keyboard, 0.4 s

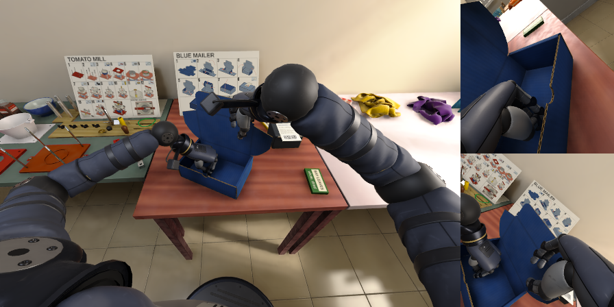R 22 277 351, -10 97 20, -21 -22 95, 24, tips 15 27 125, 24 67 125, 6 67 125, -10 40 66, -22 40 59. L -81 508 384, 1 100 1, -98 1 -20, 0, tips 15 -50 118, 24 -43 123, 6 -35 120, -10 -42 60, -22 -41 55. Base. Camera 523, 0 73 69, 100 0 0

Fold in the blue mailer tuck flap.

R> a12 r38 w20 e15 j3
